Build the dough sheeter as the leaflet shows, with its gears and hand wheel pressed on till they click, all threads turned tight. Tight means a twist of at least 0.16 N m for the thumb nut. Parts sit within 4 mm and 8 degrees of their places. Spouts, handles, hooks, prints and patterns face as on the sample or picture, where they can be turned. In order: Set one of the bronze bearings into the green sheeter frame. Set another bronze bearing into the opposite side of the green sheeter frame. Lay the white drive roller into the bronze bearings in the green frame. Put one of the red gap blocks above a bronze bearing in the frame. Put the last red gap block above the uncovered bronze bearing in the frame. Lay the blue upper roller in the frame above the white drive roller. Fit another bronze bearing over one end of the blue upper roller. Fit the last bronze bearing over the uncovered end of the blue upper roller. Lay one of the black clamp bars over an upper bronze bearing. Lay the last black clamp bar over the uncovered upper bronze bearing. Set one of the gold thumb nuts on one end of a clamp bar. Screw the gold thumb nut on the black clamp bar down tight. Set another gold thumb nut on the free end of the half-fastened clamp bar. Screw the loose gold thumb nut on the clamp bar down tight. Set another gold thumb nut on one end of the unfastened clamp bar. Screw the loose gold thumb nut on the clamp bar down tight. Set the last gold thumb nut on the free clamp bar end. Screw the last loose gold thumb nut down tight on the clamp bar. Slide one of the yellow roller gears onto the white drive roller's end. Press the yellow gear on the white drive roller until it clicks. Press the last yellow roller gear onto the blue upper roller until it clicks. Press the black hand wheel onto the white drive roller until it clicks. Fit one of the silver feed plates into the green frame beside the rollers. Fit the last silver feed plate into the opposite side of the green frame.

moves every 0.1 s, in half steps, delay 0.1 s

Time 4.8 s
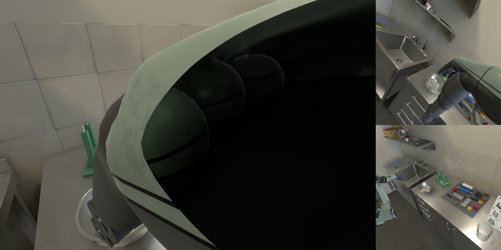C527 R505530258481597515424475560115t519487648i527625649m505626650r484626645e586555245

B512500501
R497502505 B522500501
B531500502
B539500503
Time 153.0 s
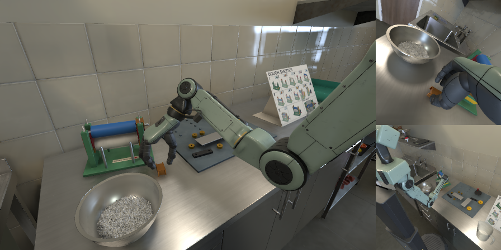C527 R477600376502600493405500469040t520526648i527585650m505585650r484587645e559569334

hold
hold
hold
R499508502
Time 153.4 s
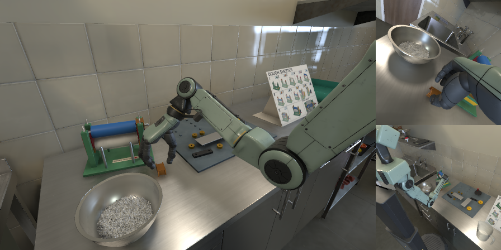C527 R477599376502600494405500468040t520527649i527586650m505586650r484587645e559569334

R497516500
R497526500
R497530500
R500526500
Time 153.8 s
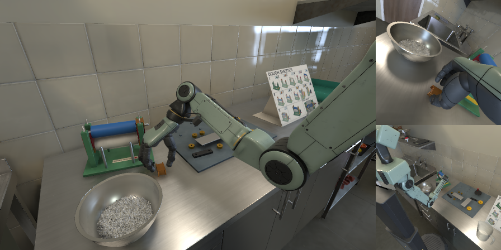C527 R477604376502600493405500468040t520527649i527586650m505586650r484587645e559569334

R500518500
hold
hold
R500500500t500502500i500498500m500498500r499498500
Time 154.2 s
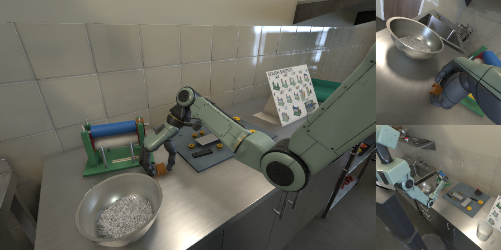C527 R477607376502600493405500468040t520527649i527586650m505586650r484587645e559569333

Rt500505500i500495500m500495500r499495500
Rt500508500i500492500m500492500r500492500
Rt500506500i500495500m500495500r500495500
Ri500495500m500495500r500495500
Rt500505498i500497499m500499499r500494500
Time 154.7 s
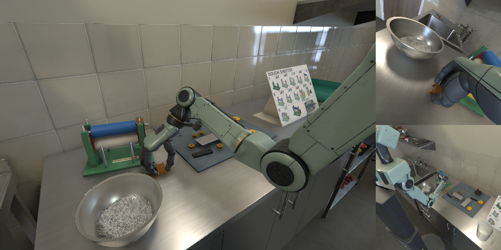C527 R477607376502600493405500468027t520533649i527579650m505579650r484580645e559569333

Rt501520494i499488497m500495498
Rt503534487i499481493m500491496
Rt504537485i499479492m500490496r501494498
Rt503537485i500477492m501489496r501493498
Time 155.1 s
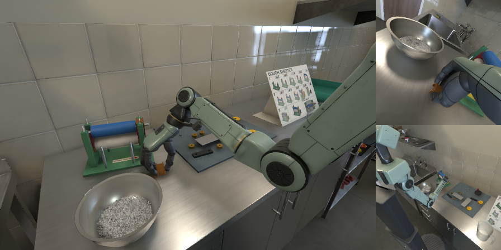C527 R477607376502600493405500468023t520536648i527578650m505577649r484576646e559569333

Rt503535486
Rt502534486i500478492r500495498
Rt501532488i499480493m500491497
R500498500t501528490i499482494m500493498r500496499
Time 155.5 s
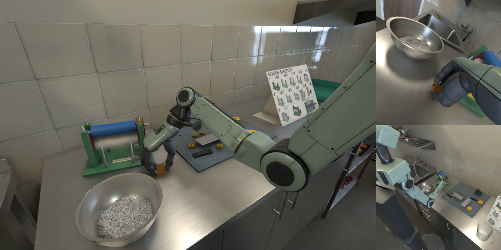C527 R477607376502600493405500468022t521536648i527577650m506576649r484575645e559569333

R500490500t500526491i500483495r500497499
R501478498t500525492i500484495m500494498
R506462495t500523493i500485496
R518452488500502500500t499522493m500495498
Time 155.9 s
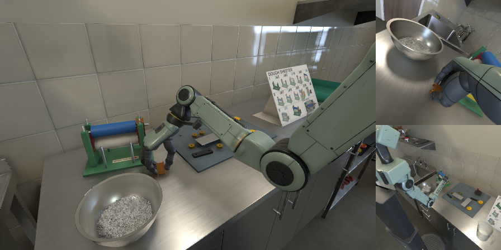C527 R477605376502600493405500468023t521535648i527578650m505577649r484575645e559569333

R549462468t499521493i500486496
R565478453t499520494i500487496
R520468472r501497499
R458450505
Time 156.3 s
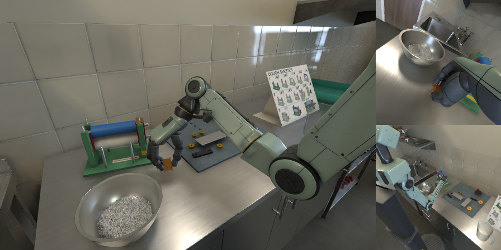C527 R486597370502600494405500469023t521535648i527578650m505577649r483575645e565572328

R412442528500502497500t499522493
R395442534
R393434530
R399426522
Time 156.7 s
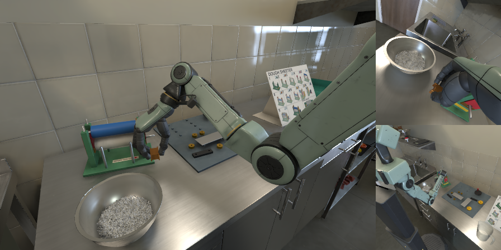C527 R470586374503600493405501470023t520535648i528577650m505577649r484575645e552565337

R402420514500502503500
R402422511
R395428514500502503500
R394436518500502503500
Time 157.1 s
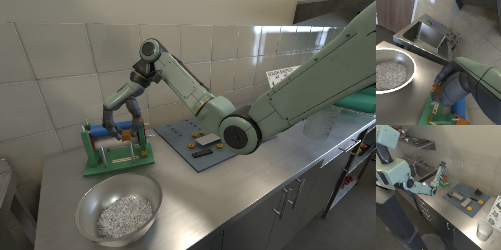C527 R448570377503600493405501470023t520535648i528577650m505577649r484575645e533551347

R403452523
R417468525
R424480528
R432488528
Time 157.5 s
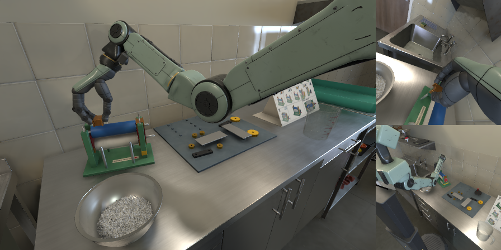C527 R427559382503600492404501471023t520535648i528577650m505577649r484575645e518534354

R437494527
R453510521
R475532512
R492542504
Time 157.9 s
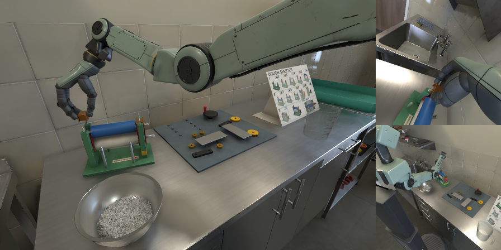C527 R414558387503600492404501471023t520535648i528577650m505577649r484575645e509517357

R499534502
R500520503
R502508501502502501500
hold
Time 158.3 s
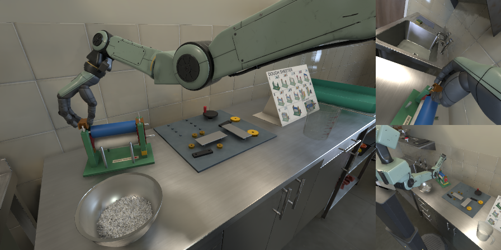C527 R412566388502600493404500471023t520535648i528577650m505577649r484575645e509518357

hold
hold
R500498500
hold
R500498500500498500500
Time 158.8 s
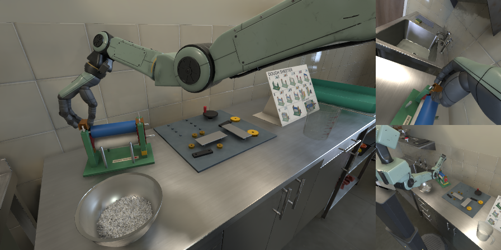C527 R412566388502600493404500472023t520535648i528577650m505577649r484575645e510519357

R498498499501494498500
R497500500502492497500
R497504500502492497500i499486496m501495498r500497499
R498510499501494498500
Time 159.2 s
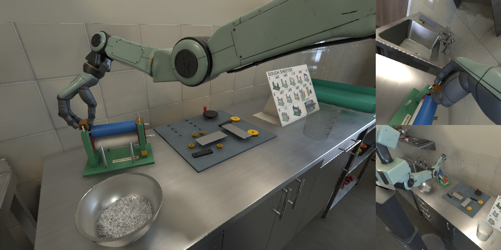C527 R412566388504600494405502468023t520535648i528577650m505577649r484575645e508515358

R501514498
R500510500
R500502500500500500500
R500502500
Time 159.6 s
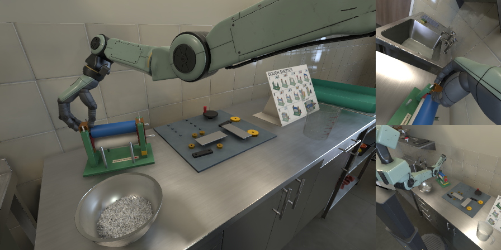C527 R412569388505600495406502466023t520535648i527577650m506577649r484575645e507513358

hold
Rt499521494i500487496
Rt499510497i500494498m500498499r500498499
Rt500499500i499500500m500500501r500501500
